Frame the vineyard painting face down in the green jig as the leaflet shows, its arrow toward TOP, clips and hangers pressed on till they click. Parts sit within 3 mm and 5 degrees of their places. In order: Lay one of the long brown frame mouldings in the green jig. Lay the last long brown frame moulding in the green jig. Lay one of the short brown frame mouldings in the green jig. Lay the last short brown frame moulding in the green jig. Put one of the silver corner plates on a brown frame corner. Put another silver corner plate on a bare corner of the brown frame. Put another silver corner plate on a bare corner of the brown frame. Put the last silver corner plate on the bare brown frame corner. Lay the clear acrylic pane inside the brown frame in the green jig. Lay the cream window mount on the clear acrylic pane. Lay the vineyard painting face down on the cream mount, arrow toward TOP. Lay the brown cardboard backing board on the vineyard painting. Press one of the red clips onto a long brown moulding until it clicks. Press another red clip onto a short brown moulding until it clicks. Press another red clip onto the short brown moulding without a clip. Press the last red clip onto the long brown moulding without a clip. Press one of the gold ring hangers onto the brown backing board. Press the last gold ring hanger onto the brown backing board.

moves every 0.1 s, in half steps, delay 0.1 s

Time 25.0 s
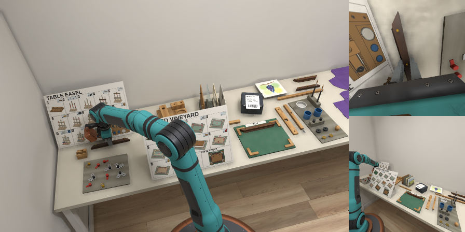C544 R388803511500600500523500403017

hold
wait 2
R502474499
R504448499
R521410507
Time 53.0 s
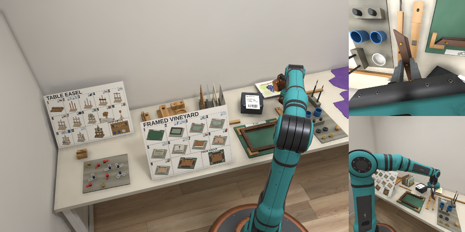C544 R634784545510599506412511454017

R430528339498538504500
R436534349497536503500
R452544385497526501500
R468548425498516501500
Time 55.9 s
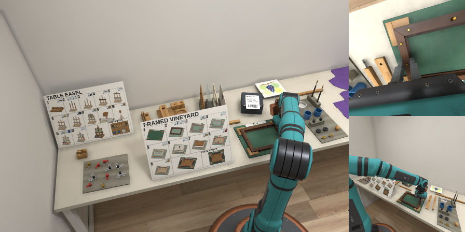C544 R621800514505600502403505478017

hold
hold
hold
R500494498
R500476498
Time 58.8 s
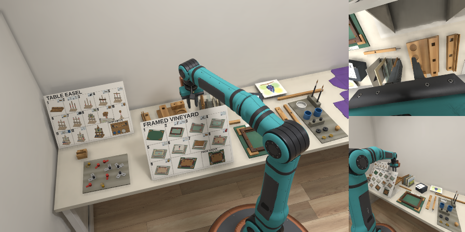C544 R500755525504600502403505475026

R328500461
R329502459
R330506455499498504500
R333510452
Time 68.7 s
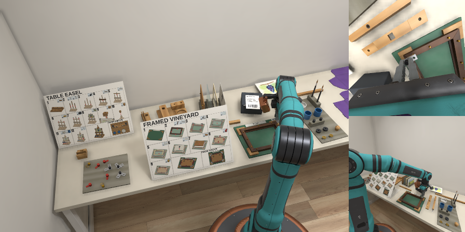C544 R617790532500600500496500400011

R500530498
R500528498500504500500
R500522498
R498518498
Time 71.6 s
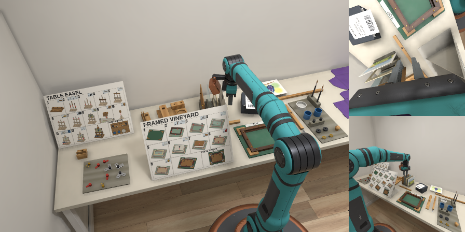C544 R548754530501600500483501401026

R330454480498510502500
R329460478498510502500
R328466477498510502500
R328472473500510502500
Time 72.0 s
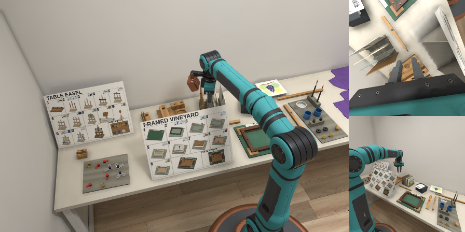C544 R522747528501600500478500402026

R327476471500510502500
R327482469500512502500
R326488468499512502500
R328494465499512502500
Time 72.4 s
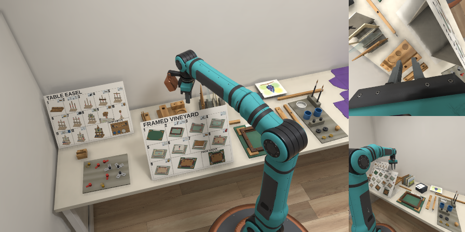C544 R495743524501600501473501404026

R328500462499512502500
R329506458501512502500
R332514451501512502500
R336526444501512502500
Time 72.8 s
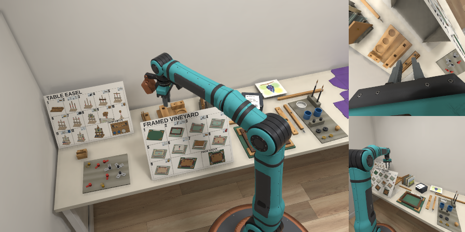C544 R468742518501600500467500406026

R342536437499514503500
R348550431499514503500
R356560423499514503500
R367574414499514503500
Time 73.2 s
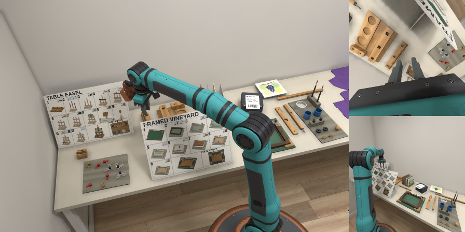C544 R443747509501600500460501408026

R377584409501514502500
R391594402501512502500
R402604399500512500500
R415612395498512501500
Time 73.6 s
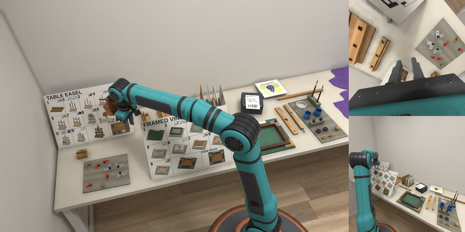C544 R422759496500600501453501412026

R426618394498512501500
R438620395499512503500
R449618402499510503500
R464604426
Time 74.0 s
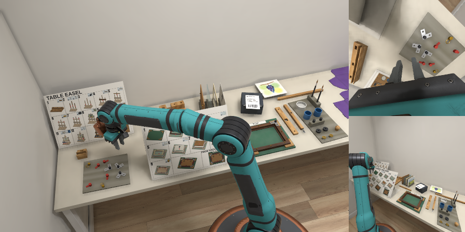C544 R410778480501600500448501415026

R480584453498504501500
R490552478
hold
hold
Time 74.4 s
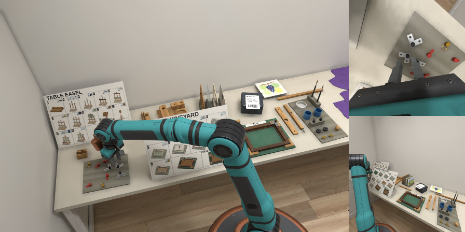C544 R405792471500600500445500416026

hold
hold
R502514499
R502528499
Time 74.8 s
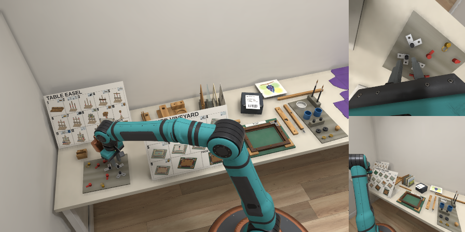C544 R405794470500600500445500416026

R502540499
R502540499
R502528499
hold
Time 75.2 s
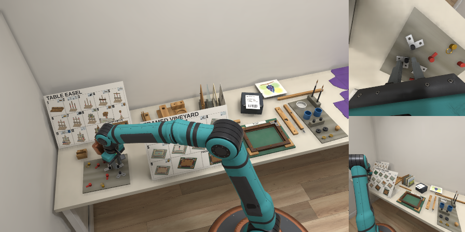C544 R405800470500600500445500416026

hold
hold
R503498501500500500474
hold
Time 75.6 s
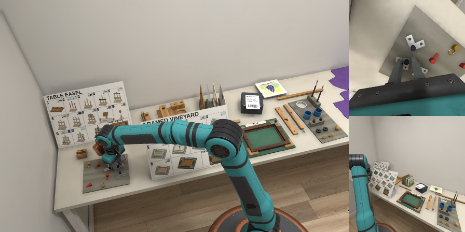C544 R405801470500600500445500416026

hold
hold
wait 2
R503474498
R504448502
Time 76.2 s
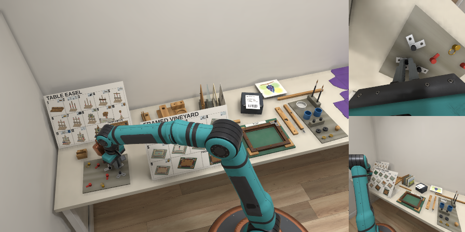C544 R405801470500600500445500416011

R512410521501504502500
R519384547501508502500
R530372578500512500500
R540372601500514500500
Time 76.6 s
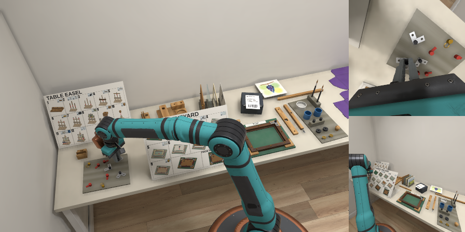C544 R406788475499600500443500418011

R549378615502516499500
R556382620502516499500
R567386620502516499500
R577392618502516499500
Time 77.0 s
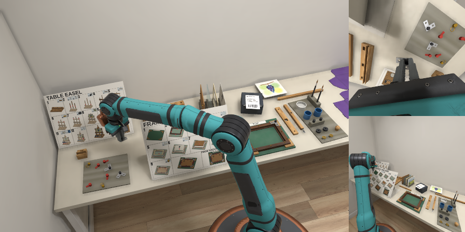C544 R413769492499600500436500423011

R591398614502516499500
R605406610502516499500
R620416601500514500500
R632426595500514500500
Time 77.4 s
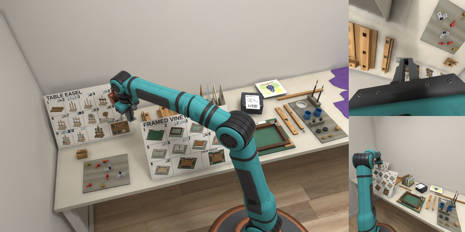C544 R427754510500600500430500429011

R644438585500512500500
R654450576501512499500
R664462565501510499500
R669472555501508499500
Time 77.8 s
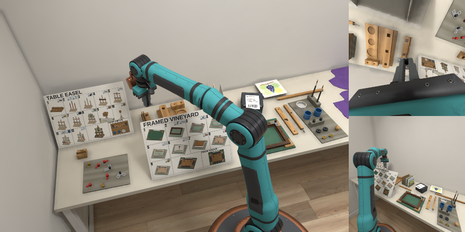C544 R449745524499600500425499434011

R673484545501508498500
R673490540501506498500
R676496535501506498500
R678498535501506498500
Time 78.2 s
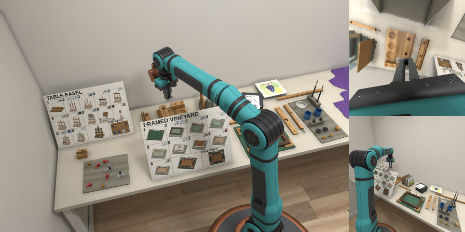C544 R476742532499600500422499437011

R678498534501506498500
R678500534501506498500
R677502529501506498500
R679506526501506498500
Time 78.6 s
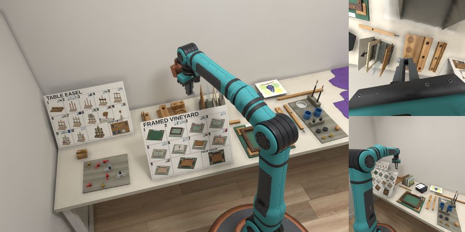C544 R503742538499600500420499440011

R679510515501506498500
R678518502
R675530481501504498500
R669542463501504498500
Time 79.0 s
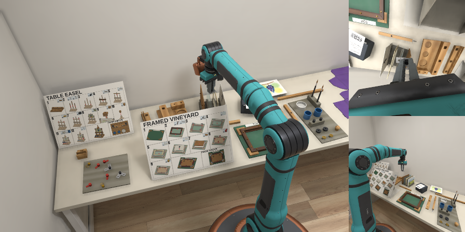C544 R531744540499600500419499442011

R656556439501504498500
R641566420500504497500
R623576400
R605584385499502497500
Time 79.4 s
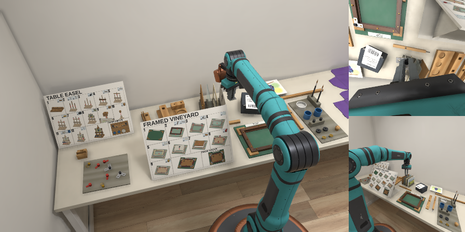C544 R555752531499600500417499444011

R586590372
R570592364
R557594358
R550594358
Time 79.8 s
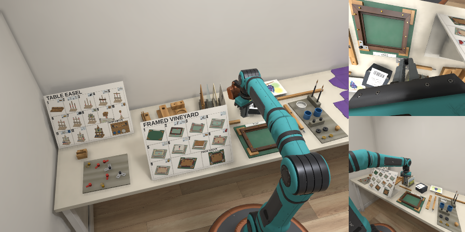C544 R568766512500600500417500444011

R544596359
R539594370
R530586402
R518574437
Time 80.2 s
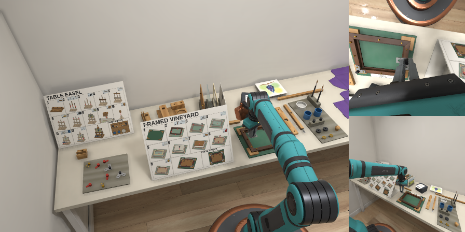C544 R575782491500600500417500444011

R509550472
R503526488
hold
hold
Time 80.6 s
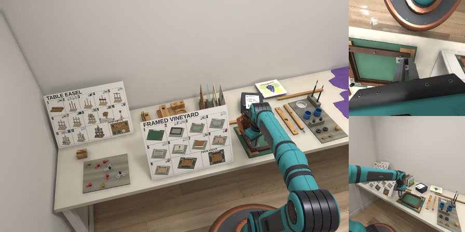C544 R577790485500600500417500444011

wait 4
R498500499
hold
hold
hold
R501512498500510500500
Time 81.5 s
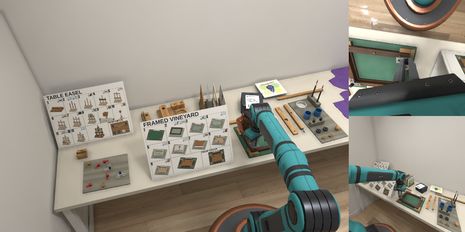C544 R577790485500600500417500444011

R501524498500516500500
R501532498500516500500
R499530497
R499526497
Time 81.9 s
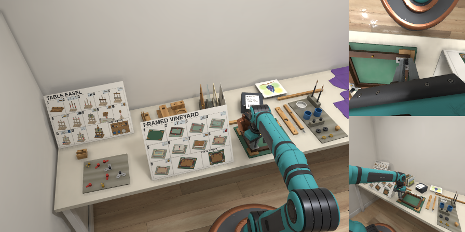C544 R577794485500600500413500450011

R501520498502502501500
R500512500
hold
R500502500
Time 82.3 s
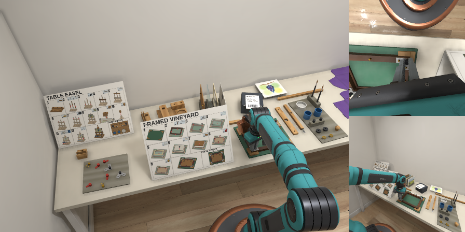C544 R577796485500600500413500451011

hold
hold
R500502500500500500517
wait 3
R501486498
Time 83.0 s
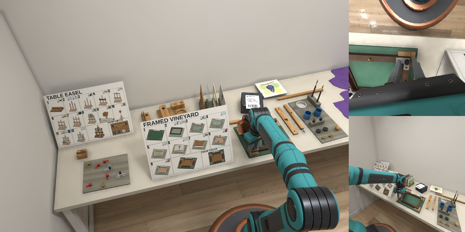C544 R577797485500600500413500451028

R499466497
R496436511
R488406534500500500503
R480392569
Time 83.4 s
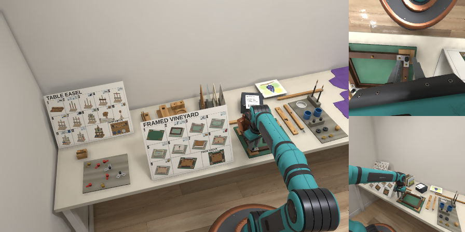C544 R576791486500600500413500451028

R471390598500500500495
R462398621
R458402632
R452404636
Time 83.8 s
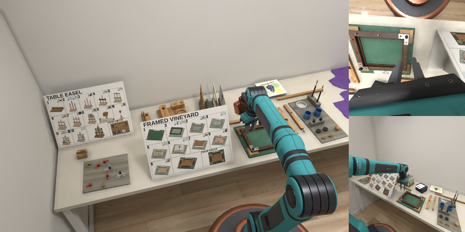C544 R572775501500600500413500451026

R447406633
R432408627500498500500
R418410619
R400414609
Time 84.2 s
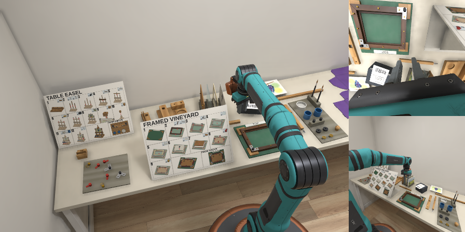C544 R563760522500600500413500451026

R383422597
R366432578
R350442557
R340452535501498503500
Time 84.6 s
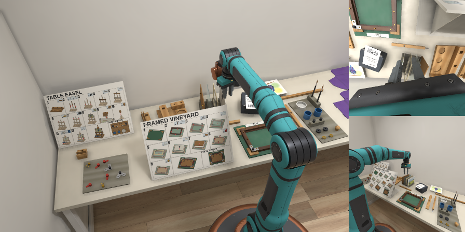C544 R545748537501600500413501451026

R333464515
R329476497
R327486483
R328492474
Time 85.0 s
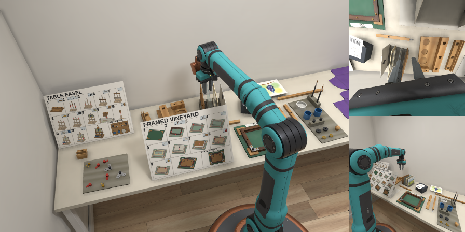C544 R520743540500600500413500450026

R329494468
R329498463
R329498463
R330500462499498502500
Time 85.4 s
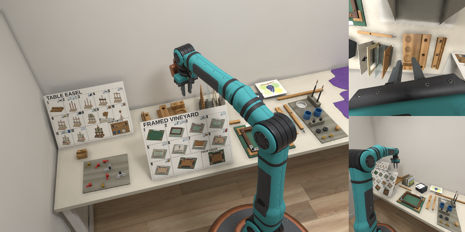C544 R493742535500600500414501450026

R329500461
R331502457
R334508451
R339516442
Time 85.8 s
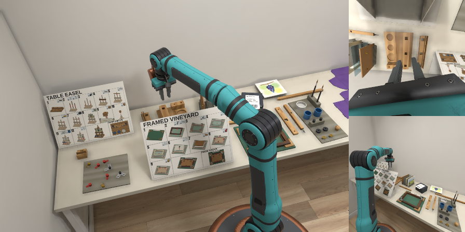C544 R466742530500600500414500449026

R343524432
R350534423
R359544412
R371554400500498500500
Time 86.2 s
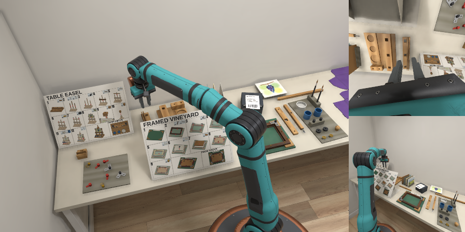C544 R442747520500600500414500449026

R383564391
R398574381
R414582376
R429588371
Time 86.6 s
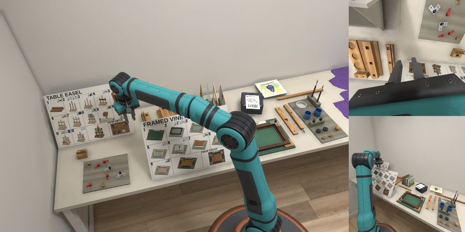C544 R423757503501600501414501448026

R442592367
R453596364
R462600365499498502500
R469600366
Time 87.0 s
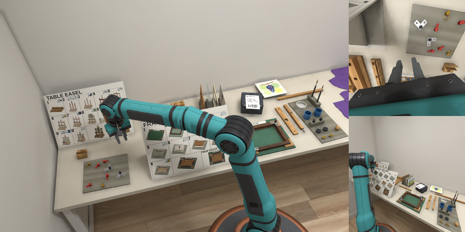C544 R414772483501600501414501448026

R470602372
R477594392
R485584425
R493560458
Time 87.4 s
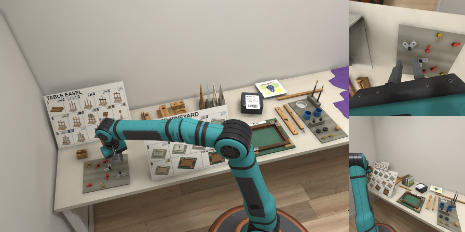C544 R409788464501600501415501448026

R499534483
hold
R502502497
hold
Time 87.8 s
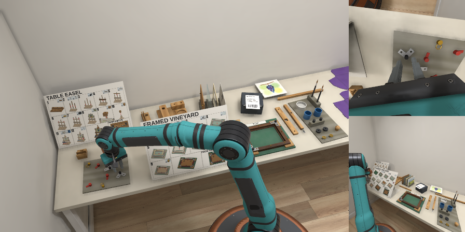C544 R408794461500600500415500448026

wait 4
R504496498
hold
hold
R503512499
R503526499
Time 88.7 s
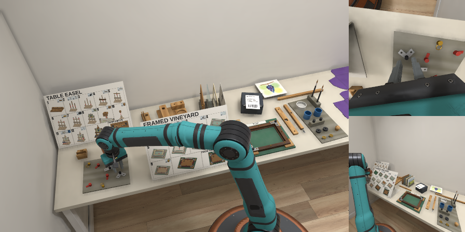C544 R408794461500600500415500448026

R503540499
R503540499
R502528501
hold
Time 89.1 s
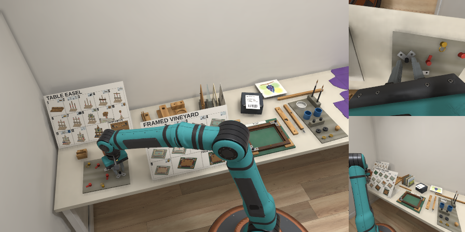C544 R408799461500600500415500448026

hold
hold
R501498498500500500474
hold
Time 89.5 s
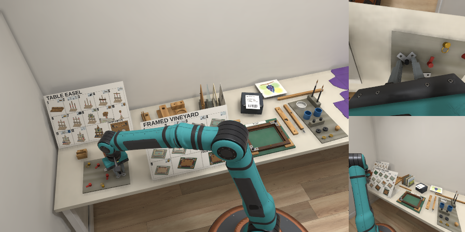C544 R408801461500600500415500448026

hold
hold
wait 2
R503474499
R502450504
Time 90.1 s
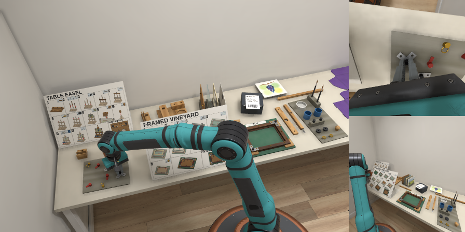C544 R408801461500600500415500448011

R502416527502498501500
R500394557502494501500
R499388593500492500500
R499392622500490500500
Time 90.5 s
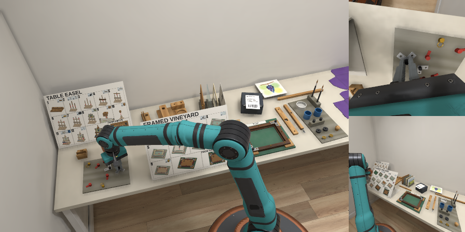C544 R408792464500600500415500447011

R503402638500488500500
R513406646500486500500
R529410644500484500500
R546412644502484501500
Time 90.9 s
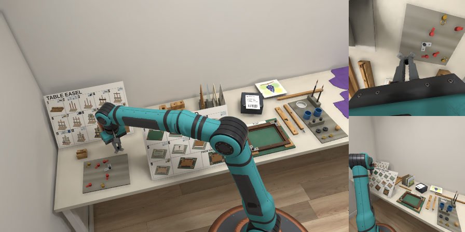C544 R408776484500600500419500442011

R568418636502484501500
R588426631503484500500
R609438619501486498500
R627448607501486498500
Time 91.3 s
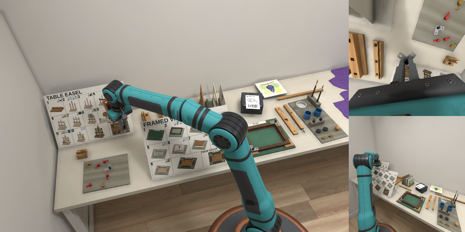C544 R417763506499600500424499435011

R642458590501486499500
R654466575500486500500
R662478560501486499500
R670486549501488499500
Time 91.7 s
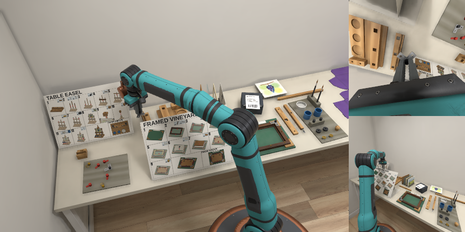C544 R437756522500600500430500429011

R672492541501488499500
R674496535501490499500
R674498532500490500500
R674498532500490500500
